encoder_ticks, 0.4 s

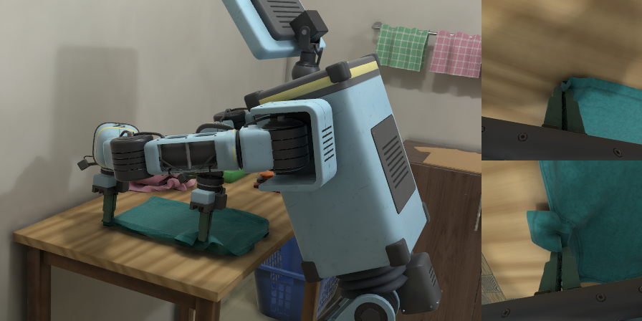R joints 101 -5 -95 106 73 -84 110, 291 128 850, 0 11 -99, 4 -99 -11, 4. L joints 104 18 -89 71 -103 88 55, 584 119 832, 0 10 -99, 2 -99 -10, 3. Torso joints 415. Base. Camera -366 1504 1461, 37 -89 -26, -91 -40 8
3200,1988,966,3252,2877,1089,3296,4,3228,2251,1031,2856,871,3050,2677,3,415,0,0,2048

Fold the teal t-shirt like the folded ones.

3204,2077,991,3365,2864,1107,3330,3,3248,2181,1012,2803,863,3096,2693,2,416,0,0,2048
